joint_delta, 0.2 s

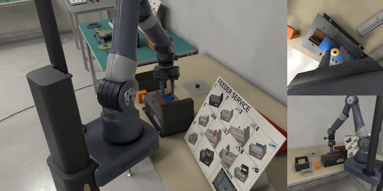R joints -15 28 111 0 41 -17, 392 90 974, 0 0 -100, 53 -85 0, 35. Torso joints 582. Base. Camera -449 -792 1629, 54 69 -48, 75 -66 -10

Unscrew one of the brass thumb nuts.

R500501500499499791500 B500500500
